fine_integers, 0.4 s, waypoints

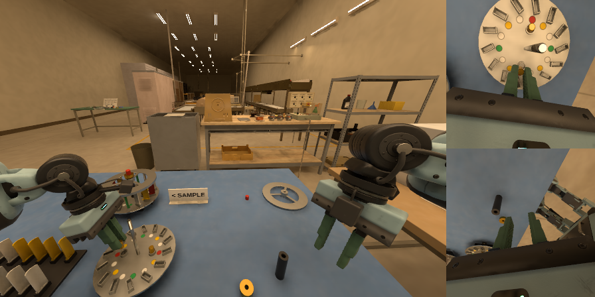R 413 -217 155, -12 24 -96, -87 -49 -1, 28. L 510 249 82, 1 -26 -97, -100 -1 0, 11. Base. Camera 228 -4 434, 94 -4 -35, -5 -100 0
41337,-21697,15472,-25670,15002,3439,2841,50982,24940,8213,20941,-20687,2813,1052,0,0,0

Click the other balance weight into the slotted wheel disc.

41339,-21656,15468,-25715,15153,3428,2841,50712,24484,8185,21074,-20572,2812,32,37,8,0
